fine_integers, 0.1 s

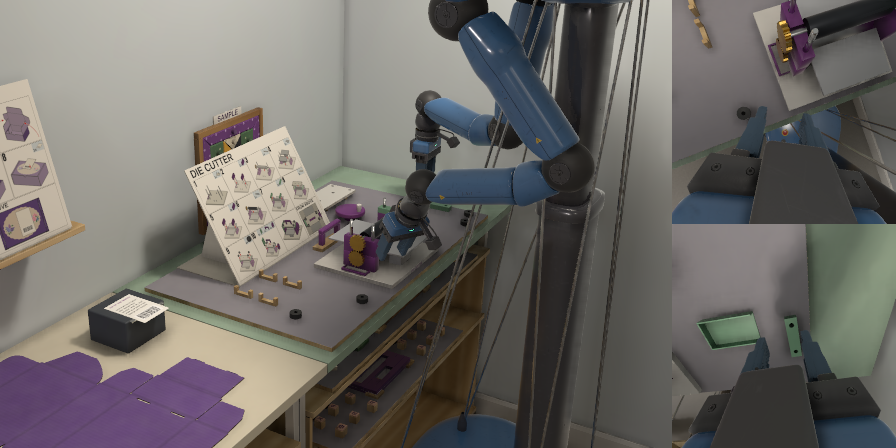R 407 -378 97, 0 1 -100, 4 -100 -1, 46. L 231 158 127, 43 -25 -87, -50 -87 0, 46. Base. Camera -625 1845 1001, 47 -79 -39, -86 -52 1
40663,-37812,9674,-31332,-616,-3,4561,23111,15837,12729,28118,-7543,7496,4632,0,0,0

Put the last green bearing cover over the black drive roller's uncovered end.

41030,-38990,9048,-31402,-615,-40,4561,23079,15875,12725,28117,-7545,7501,4633,0,6,1
